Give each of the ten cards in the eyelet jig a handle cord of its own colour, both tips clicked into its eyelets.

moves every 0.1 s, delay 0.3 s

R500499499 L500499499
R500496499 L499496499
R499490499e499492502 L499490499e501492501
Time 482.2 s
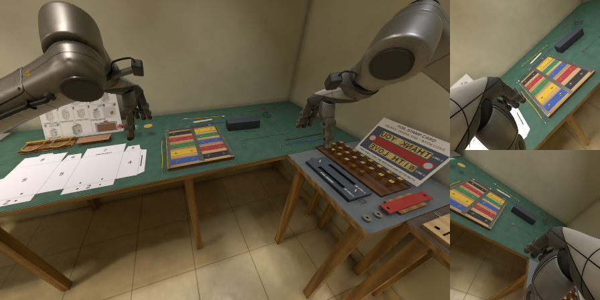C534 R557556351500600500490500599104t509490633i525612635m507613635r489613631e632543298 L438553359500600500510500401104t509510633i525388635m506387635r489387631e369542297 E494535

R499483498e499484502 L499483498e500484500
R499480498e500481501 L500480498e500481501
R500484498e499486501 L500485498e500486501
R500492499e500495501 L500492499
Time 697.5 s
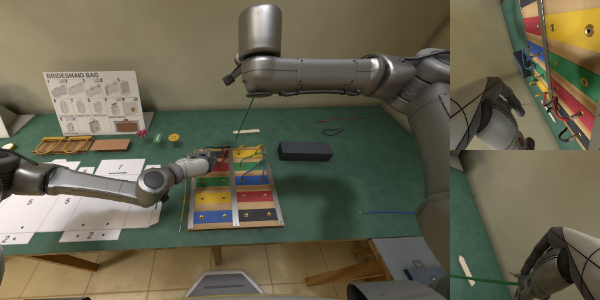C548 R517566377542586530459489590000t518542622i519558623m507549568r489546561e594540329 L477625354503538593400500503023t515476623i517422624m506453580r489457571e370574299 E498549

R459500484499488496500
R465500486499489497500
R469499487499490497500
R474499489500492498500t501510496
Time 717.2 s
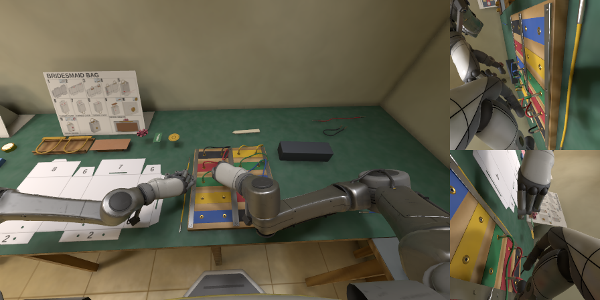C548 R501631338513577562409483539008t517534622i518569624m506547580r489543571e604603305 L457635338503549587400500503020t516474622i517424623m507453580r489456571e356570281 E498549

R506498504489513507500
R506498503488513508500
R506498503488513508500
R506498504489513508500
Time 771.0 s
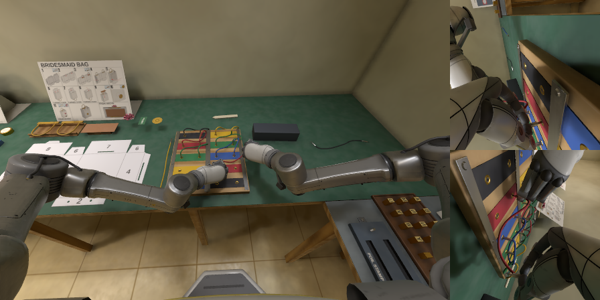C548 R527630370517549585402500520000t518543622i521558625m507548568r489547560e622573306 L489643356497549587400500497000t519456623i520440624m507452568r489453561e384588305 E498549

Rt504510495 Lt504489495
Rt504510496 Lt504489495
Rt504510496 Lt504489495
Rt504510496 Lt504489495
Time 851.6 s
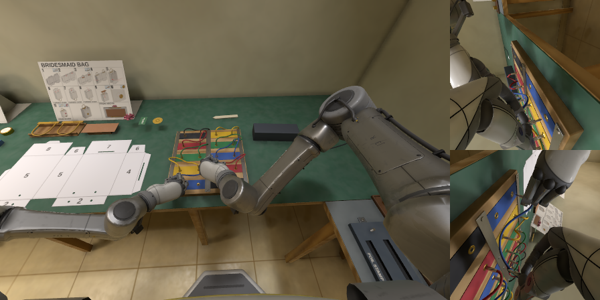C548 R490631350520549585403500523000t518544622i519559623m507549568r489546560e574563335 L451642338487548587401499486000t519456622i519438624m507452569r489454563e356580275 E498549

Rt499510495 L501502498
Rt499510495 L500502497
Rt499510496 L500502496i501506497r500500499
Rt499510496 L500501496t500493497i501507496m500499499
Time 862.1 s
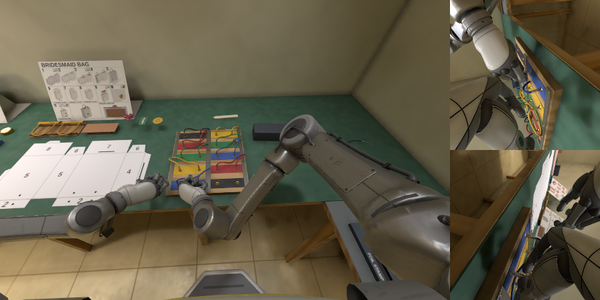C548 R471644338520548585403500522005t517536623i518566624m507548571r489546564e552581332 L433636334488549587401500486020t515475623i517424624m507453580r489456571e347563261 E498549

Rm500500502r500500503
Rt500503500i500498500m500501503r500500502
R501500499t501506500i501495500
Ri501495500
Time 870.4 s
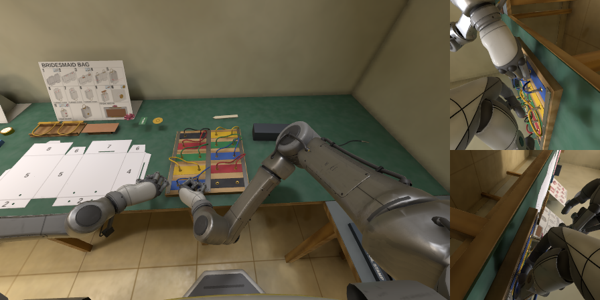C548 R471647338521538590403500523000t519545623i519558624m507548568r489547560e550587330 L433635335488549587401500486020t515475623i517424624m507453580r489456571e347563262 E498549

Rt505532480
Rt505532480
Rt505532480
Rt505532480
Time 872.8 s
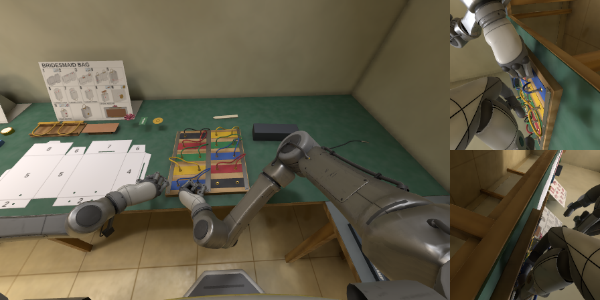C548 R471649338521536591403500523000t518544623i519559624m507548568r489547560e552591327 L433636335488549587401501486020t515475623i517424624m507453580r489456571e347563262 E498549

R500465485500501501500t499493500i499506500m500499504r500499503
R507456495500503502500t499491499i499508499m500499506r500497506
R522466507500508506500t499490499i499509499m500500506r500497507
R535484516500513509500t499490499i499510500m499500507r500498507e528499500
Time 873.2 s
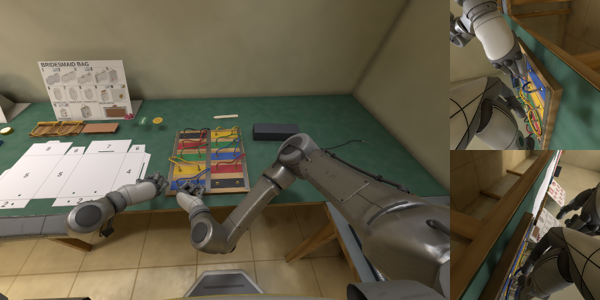C548 R471641333522536591403500523000t518540623i519563624m507548569r489547561e553593326 L433635334488549587401501486020t515475623i517424624m507453580r489456571e347563261 E498549

R542495519500515511500t499491499i499508500m499500506r500499505e532504496
R541497519501516511500i499504500m500499505e532506494
R539498518500516511500t500497500i500501500e530508492
R537499517500516511500m500500501r500500501
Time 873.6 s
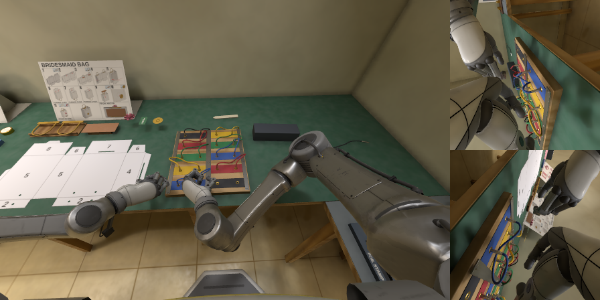C548 R483632338531541586408490538017t516528622i517575624m507547578r489543570e564592327 L433636334488549587401501486020t515475623i517424624m507453580r489456571e347563261 E498549

R537499516500516511500e532518483
R536499516500516511500e533526475
R535499516500516511500e532530470
R534498515500516511500e527529468
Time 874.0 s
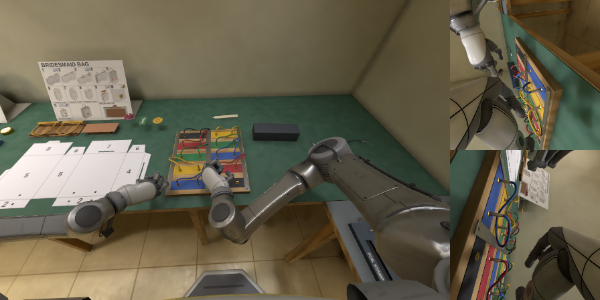C548 R499631345543547577422476558020t516525622i517576624m507547580r489543571e577596322 L433635334488549587401501486020t515475623i517424624m507453580r489456571e347563261 E498549

R534498515500516511500e523528467
R533499515501516511500e518527467
R533499515501516511500e514523471
R533499515500515511500e512516478
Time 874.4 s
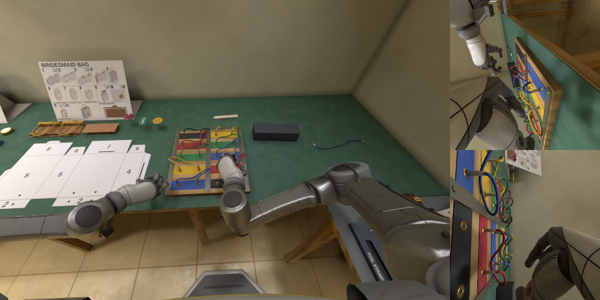C548 R513631352551556565442466574020t516525622i517576624m507547580r489543571e589608309 L433636334488549587401500486020t515475623i517424624m507453580r489456571e346563261 E498549

R532498515500515511500e508515479
R532498514500516511500e505514480
R532498514500516511500
R532499514500516511500
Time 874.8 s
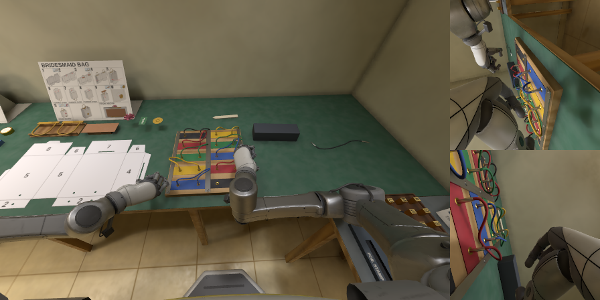C548 R526631357554564554464460584020t516525622i517576624m507547580r489543571e594615300 L433635334488549587401501486020t515475623i517424624m507453580r489456571e346563261 E498549

R532498515500515511500
R532498515500515511500
R533498515500516511500e504499498
R533498514500516510500
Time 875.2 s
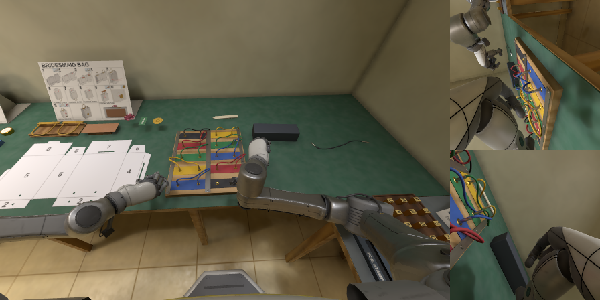C548 R539631363554574541491457590020t516525622i517576624m507547580r489543571e596619293 L433636334488549587401501486020t515475623i517424624m507453580r489456571e346563261 E498549

R533497515500516510500
R534498515500515511500
R535499515500515511500e503499499
R536499515500516511500e503498501
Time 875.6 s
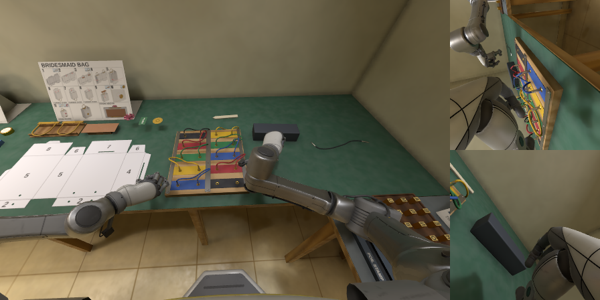C548 R554631370549583527522458588020t516525622i517576624m507547580r489543571e599619291 L432636334488549587401500486020t515475623i517424624m507453580r489456571e346563261 E498549

R536498516500516511500e502497503
R537498516499515511500
R539498516499515511500
R540498517500516511500
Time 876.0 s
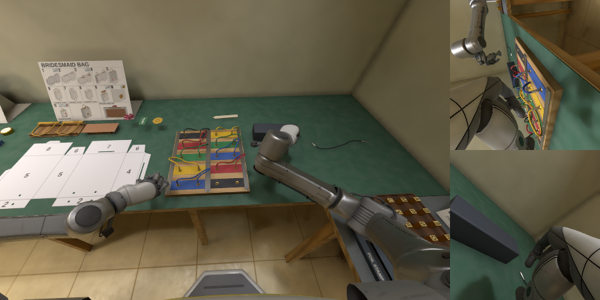C548 R569631376539591516548465581020t516525622i517576624m507547580r489543571e600619291 L432635334488549587401500486020t515475623i517424624m507453580r489456571e346563261 E498549

R541498517500516511500
R542499518500516511500e502491509
R543503518500515510500
R543508518500515510500
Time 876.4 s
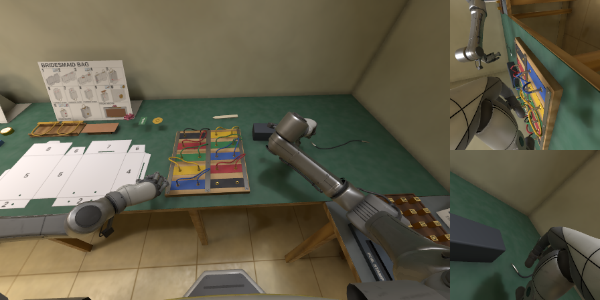C548 R585631383526596507570476568020t516525622i517576624m507547580r489543571e600617292 L432635334488549587401500486020t515475623i517424624m507453580r489456571e346563261 E498549

R539518516500514510500
R534526514500513509500
R526527510500511507500
R518522507501508505500
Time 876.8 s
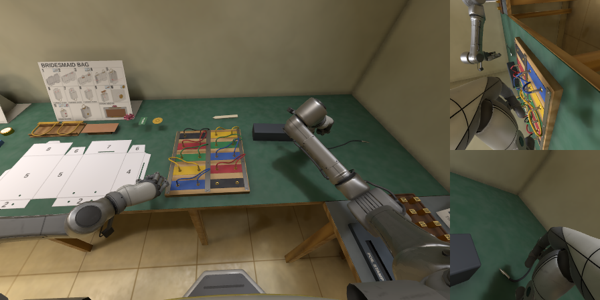C548 R601635390511599502586489551020t516525622i517576624m507547580r489543571e600614296 L432636334488549587401500486020t515475623i517424624m507453580r489456571e346563261 E498549

R509512504501504502500
hold
R500499499
hold
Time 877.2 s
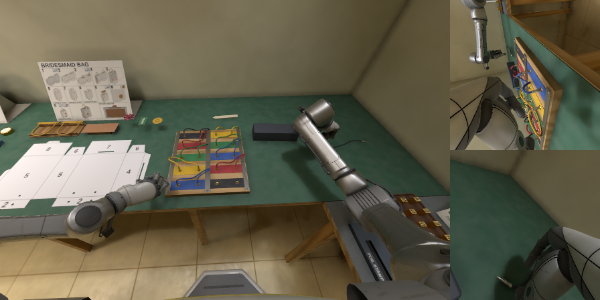C548 R609644394503600501592497540020t516525622i517576624m507547580r489543571e599614297 L432636334488549587401500486020t515475623i517424624m507453580r489456571e346563261 E498549

hold
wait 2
R500499500
hold
hold
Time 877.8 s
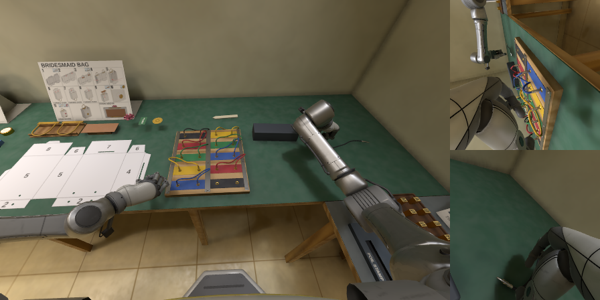C548 R609645394504600501592496540020t516525622i517576624m507547580r489543571e599614297 L432636334488549587401500486020t515475623i517424624m507453580r489456571e346563261 E498549

hold
R499506499t500503500i500496500
R498513500t501505500i501495500
R498517500500500501500i501495500e498502500
R499517500t501505500i501495500
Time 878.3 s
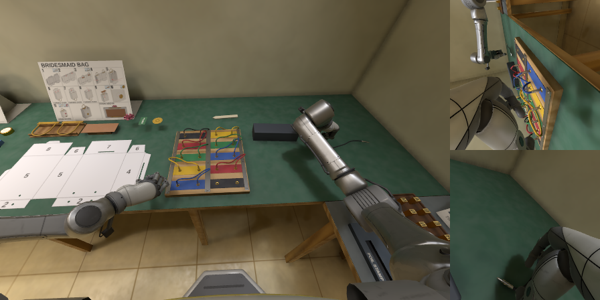C548 R609645394504600501592496540020t516525622i517576624m507547580r489543571e599614297 L432636334488549587401500486020t515475623i517424624m507453580r489456571e346563261 E498549

R500516499t501504500i500495500
R499513499t501504500i500495500
R500509499t501504500i500495500
R500506499t501504500i501495500
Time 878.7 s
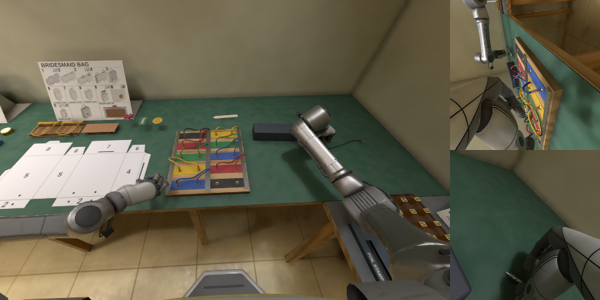C548 R608652394503600501592497540011t516531622i518570624m507547580r489543571e598615296 L432635334488549587401500486020t515475623i517424624m507453580r489456571e346563261 E498549

Rt501504500i501495500
Rt501504500i501495500
Rt501504500i500495500
R500502499t501504500
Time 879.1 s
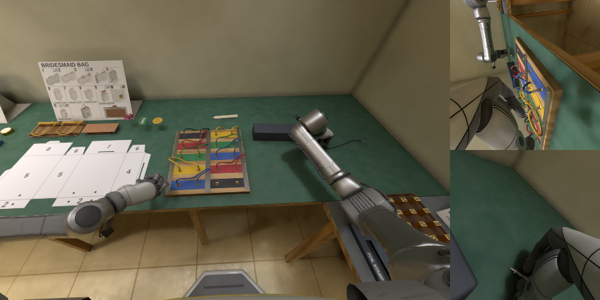C548 R608655395503600502592497540003t517536622i519564624m507547580r489543571e597616296 L432635334488549587401500486020t515475623i517424624m507453580r489456571e346563261 E498549

Rt501504501i500496501
Rt500504501i500496501
Rt500501500i500499500
Rt500504497i501496497m500500498r500500498
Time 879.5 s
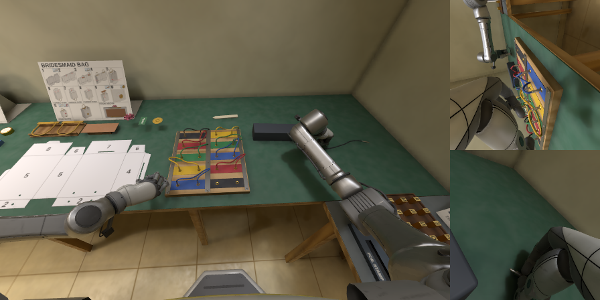C548 R608655395503600502592497540000t518541622i519559623m507547580r489543571e597616296 L432635334488549587401500486020t515475623i517424624m507453580r489456571e346563261 E498549

Rt500504497m500500497r500500497
Rt501506498i501495498m500500496r500500497
Rt500506499m500500497r500500497
hold
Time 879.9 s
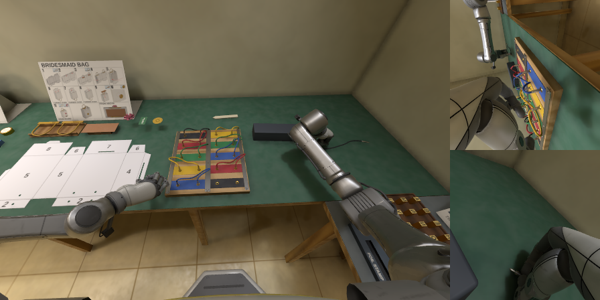C548 R608655395503600502592497540000t518542622i520558623m507547579r489543570e597616296 L432635334488549587401500486020t515475623i517424624m507453580r489456571e346563261 E498549

hold
Rt500505498m500500498r500501499
hold
hold
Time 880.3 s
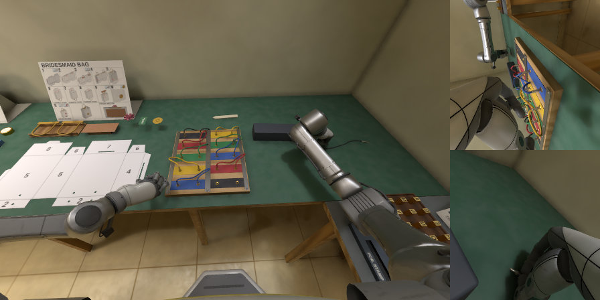C548 R608655395503600502592497540000t518542622i520559623m507547575r489543567e597616296 L432635334488549587401500486020t515475623i517424624m507453580r489456571e346563261 E498549

R501494499 Lt500502500i500498500
R500486499
R500477499
R499471498500499499500t501506498i501494498m500500499r500501499
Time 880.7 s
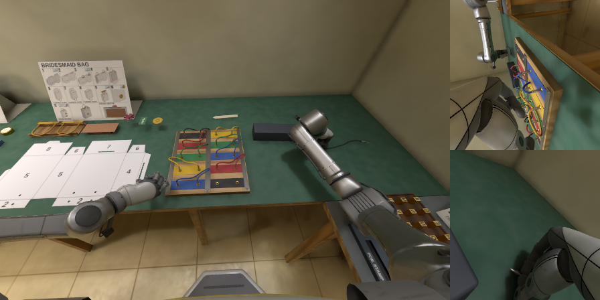C548 R608655395503600501592497540000t518542622i520559623m507547574r489544566e597616296 L432635334488549587401500486020t515475623i517424624m507453580r489456571e346563261 E498549

R497465498500497498500
R494462498500494498500t501508497i501493496m500501498r500501497e508489506
R491458497499490497500t501509497i501492496m500501497e511487506
R488454497499487495500t501510496i501491495r500501497e511486506
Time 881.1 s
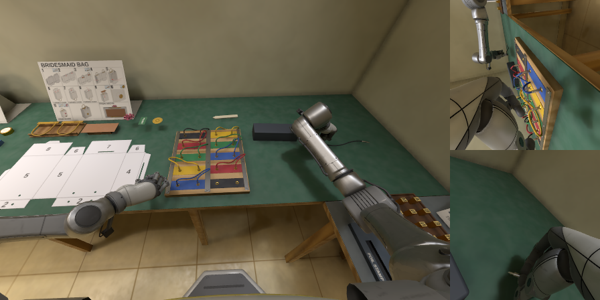C548 R608645394504600501591496541000t518542622i520558624m507547573r489545565e598615297 L432635334488549587401500486023t515477623i517422624m507453580r489456571e346563261 E498549

R485449497499485494500e510485508
R484445496498483494500t501511496m500500498r500501498e510482510
R484445495498483494500e510480511
R484445496498483494500e509478512
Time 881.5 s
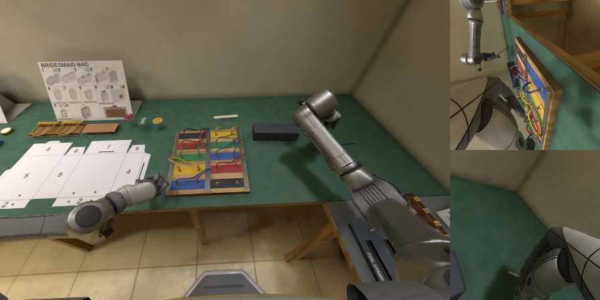C548 R603624394511599502582490557000t518542623i519558624m507548570r489546562e603609299 L432635334488549587401500486023t515477623i517422624m507453580r489456571e346563261 E498549

R485445496498482494500e509476513
R484445496498482494500e507475514
R482447495499483494500e505474515
R479449494499482494500
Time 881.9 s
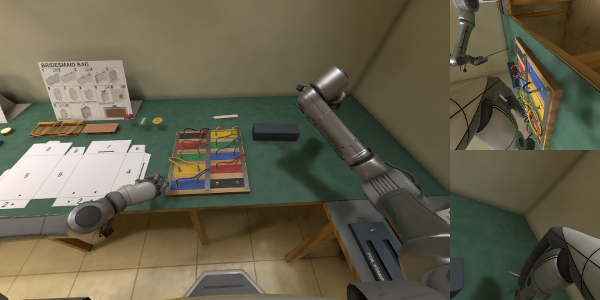C548 R597605392518598503566485573000t518543623i519558624m507548568r489547561e607603302 L432635334488549587401500486023t515477623i517422624m507453580r489456571e346563261 E498549

R476454493498482494500
R473459493498482494500
R469466493499482494500
R465471492499482494500
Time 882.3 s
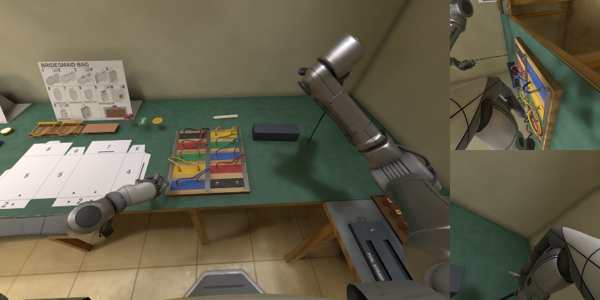C548 R588581390527596508540481590000t518543623i519558624m507548568r489547561e609590310 L432636334488549587401500486023t515477623i517422624m507453580r489456571e346563261 E498549

R462478491499482494500
R459484490498482494500e491488512 L502499500
R457490489498482494500t501510495i502490495m500501499e494484511 L511497504501501500500
R454493489499482494500e501476509 L523495510501503500500
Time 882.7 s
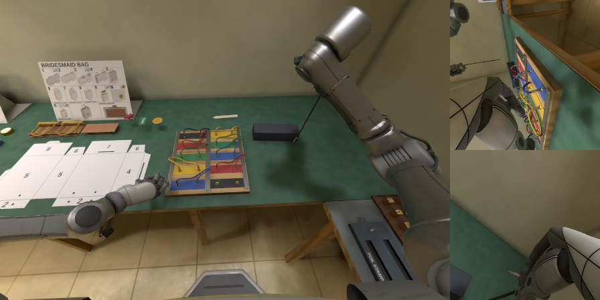C548 R576569388533593514517480597000t518543623i519558624m507548568r489547561e607584314 L432636334488549587401500486023t515477623i517422624m507453580r489456571e346563261 E498549

R453497489499481494500e505468508 L533494515502504500500
R453499489499481494500e506461508 L539494517502504501500
R453501489498482494500e503460509 L542493518502505501500
R454501489498482495500e496467510 L543492518503505500500
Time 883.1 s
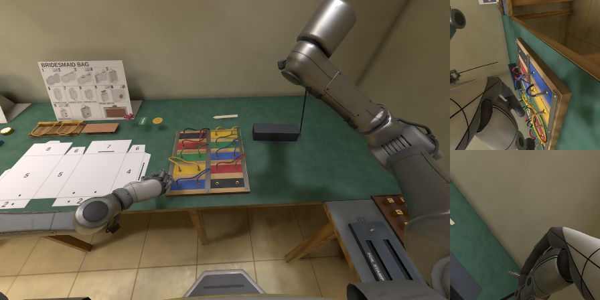C548 R557565384538590521489481598000t518543623i519558624m507549567r489547561e605577319 L439634337490548587401501488023t515477623i517422624m507453580r489456571e348565265 E498549

R453500488498482495500e486481512 L543492519503505500500
R453499488499481495500 L543492519502505500500
R453499489499482495500 L543492519502506500500
R456500490498483495500 L543492518503506500500e528507535
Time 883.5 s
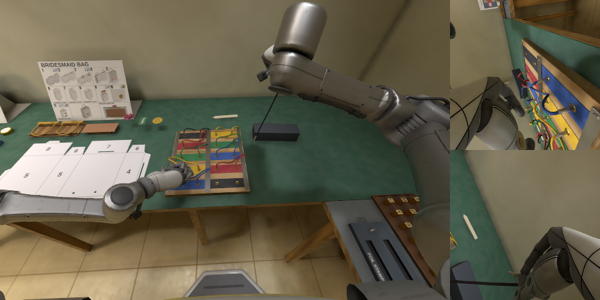C548 R535565380541586531459487590000t518542623i519558624m507549567r489547561e604560324 L458631347496544590400500496023t515477623i517422624m507453580r489456571e358574283 E498549

R459500490498484495500 L543492519503505500500e530505535
R463500490499486496500 L543492519502505500500e531505532
R467499491499487496500 L541492518502505500500e530503529
R470499492499489497500 L538493516502505500500e529502526
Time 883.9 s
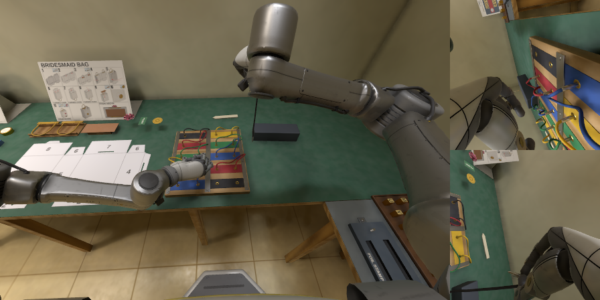C548 R518565376540584538439493579000t518543623i519558624m507549567r489547561e596558328 L474629354503541591400500503023t515477623i517422624m507453580r489456571e367577293 E498549

R475499493500491497500 L531494513502504500500e524501520
R479499494500492498500 L524495510502503500500
R484499495500494499500 L514497505
R489499496499496499500
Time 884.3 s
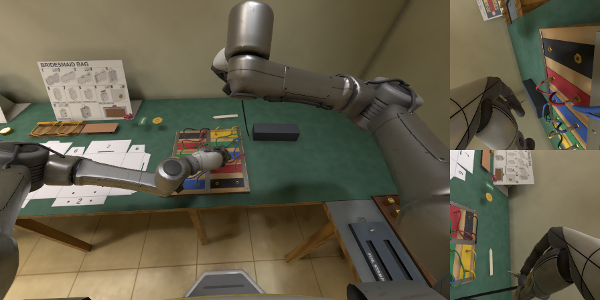C548 R504565373537582544426498568000t518543623i519558624m507549567r489547561e586556332 L491626362509539592400500509023t515477623i517422624m507453580r489456571e379578306 E498549

R494499497500497499500
R498499498500499500500
hold
hold
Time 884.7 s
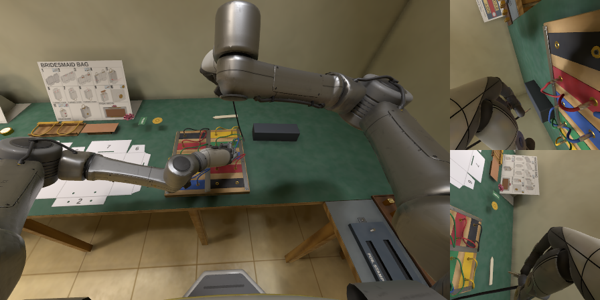C548 R497565372536581547421500561000t518543623i519558624m507549567r489547561e581555334 L496626364510537592401499511023t515477623i517422624m507453580r489456571e385579310 E498549

hold
hold
L499499499
hold
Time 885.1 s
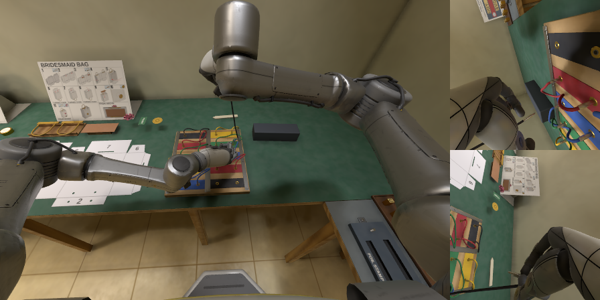C548 R497565372536581546421500561000t518543623i519558624m507549567r489547561e581555334 L496626364510537592401500511023t515477623i517422624m507453580r489456571e384579310 E498549

hold
hold
hold
hold
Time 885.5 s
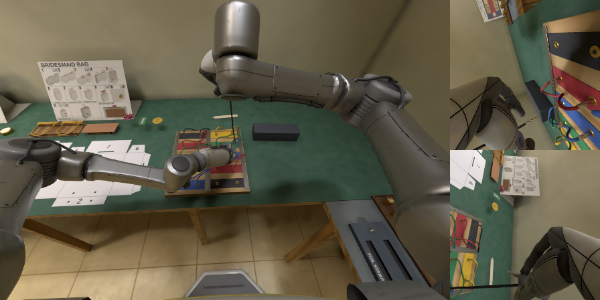C548 R497565372536581546421500561000t518543623i519558624m507549567r489547561e581555334 L495626364510537592401500511023t515477623i517422624m507453580r489456571e384579310 E498549

hold
hold
hold
hold
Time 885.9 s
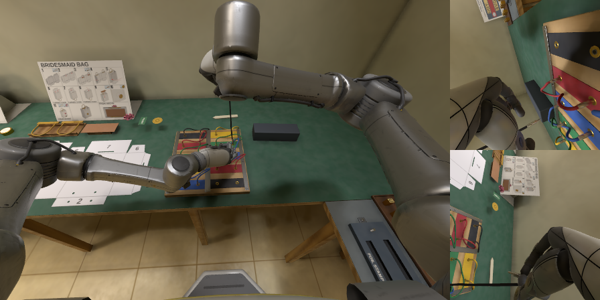C548 R497565372536581546421500561000t518543623i519558624m507549567r489547561e581555334 L495626364510537592401500511023t515477623i517422624m507453580r489456571e384579310 E498549

hold
hold
hold
hold
